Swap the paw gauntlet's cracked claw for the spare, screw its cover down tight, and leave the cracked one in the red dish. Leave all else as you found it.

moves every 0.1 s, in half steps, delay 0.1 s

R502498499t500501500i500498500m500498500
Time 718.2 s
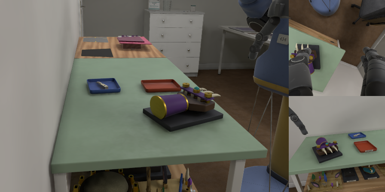C520 R596546457500600500552500414152t500408677i515590678m485590678e566440562

Rt500497497i500495500m500495500
Rt500513504i500477506m500477506
Rt500531509i500472507m500472507
Rt500534509i500472505m500472505
Rt500526505i500471502m500471502
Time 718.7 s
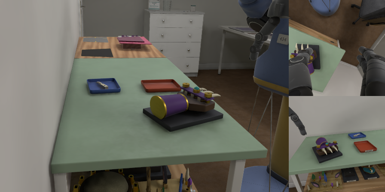C520 R595546456500600500552499414119t500426682i515568684m485568684e566440562

Rt500515501i500477500m500477500
Rt500511500i500480499m500480499
Rt500511498i500486497m500486497
Rt500512498i500489497m500489497
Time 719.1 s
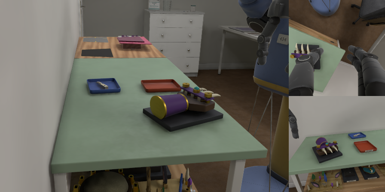C520 R595546456500600500552499414070t500448685i515540684m485540684e566440562

Rt500513496i500491496m500491496
Rt500514495i500492496m500492496
Rt500514494
hold
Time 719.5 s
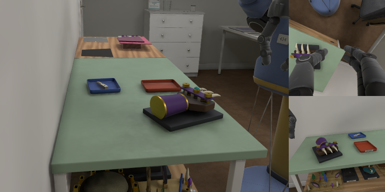C520 R595546456500600500552499414041t500465680i515529679m485529679e566440562

hold
R504498500
R506496500
hold
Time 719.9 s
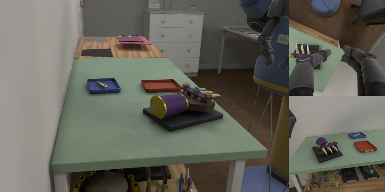C520 R596546456500600500552499414033t500472677i515527678m485527678e566440562

hold
R501500502
R491502506500502500500t500499500i500501500m500501500
R479506511500504500500
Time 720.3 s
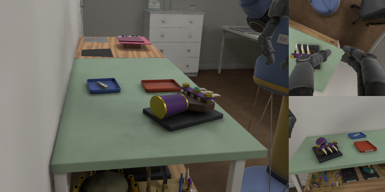C520 R595546457500600500551499414033t500471677i515527678m485527678e565440563

R462514518500508500500
R447520524500510500500
R432526530500512500500
R423530533501514502500e460518534
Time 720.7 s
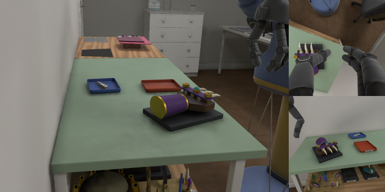C520 R584550462501600499545499411035t500471677i515528678m485528678e558444568

R419530535501516502500e460518535
R421528534501514502500e460522535
R423528533500514500500e460526534
R425528533500514500500e463524532
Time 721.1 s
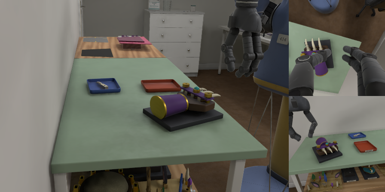C520 R566557469501600500535499406035t500471677i515528678m485528678e549448576

R438522527501512502500
R453518521501510502500
R468512513501506502500
R478506509501504502500
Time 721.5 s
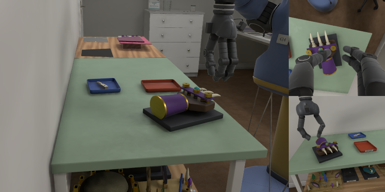C520 R554562474501600500528500404035t500471677i515528678m485528678e544451582

R491502504
hold
hold
hold
R503496501
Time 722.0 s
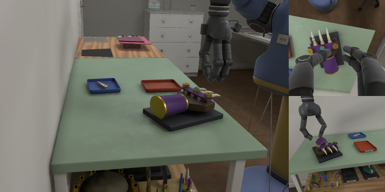C520 R553562475500600500527500404035t500471677i515528678m485528678e544451582

hold
hold
hold
R503510501
